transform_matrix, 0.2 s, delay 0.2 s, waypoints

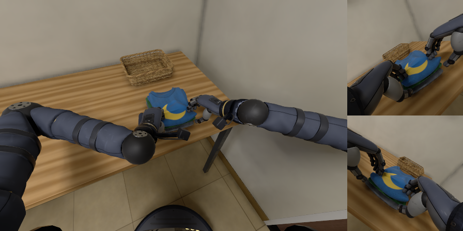R 486 -81 73, 18 36 -92, 80 49 35, 34, tips 15 22 124, 21 72 125, 4 72 125, -13 72 122, -28 74 109. L 442 42 73, 36 -17 -92, -93 -13 -34, 34, tips 15 -22 125, 21 -71 125, 4 -71 125, -13 -72 122, -28 -74 110. Base. Head 0 50. Camera 127 0 497, 64 0 -77, 0 -100 0
right matrix: -0.576 0.798 0.175 0.486 0.792 0.493 0.360 -0.081 0.201 0.346 -0.916 0.073; gripper: 0.034; thumb: 0.015 0.022 0.124; index: 0.021 0.072 0.125; middle: 0.004 0.072 0.125; ring: -0.013 0.072 0.122; little: -0.028 0.074 0.109
left matrix: 0.059 -0.931 0.361 0.442 -0.978 -0.126 -0.167 0.042 0.201 -0.343 -0.918 0.073; gripper: 0.034; thumb: 0.015 -0.022 0.125; index: 0.021 -0.071 0.125; middle: 0.004 -0.071 0.125; ring: -0.013 -0.072 0.122; little: -0.028 -0.074 0.110
base: 0.000 0.000 0.000
head: -0.001 0.871

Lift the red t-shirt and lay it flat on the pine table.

right matrix: -0.551 0.829 0.097 0.484 0.814 0.509 0.279 -0.090 0.182 0.232 -0.956 0.100; gripper: 0.036
left matrix: 0.090 -0.964 0.250 0.435 -0.980 -0.131 -0.151 0.048 0.179 -0.231 -0.956 0.100; gripper: 0.036; thumb: 0.015 -0.021 0.125; index: 0.021 -0.072 0.125; middle: 0.004 -0.072 0.125; little: -0.027 -0.074 0.110
base: 0.000 0.000 0.001
head: -0.006 0.870
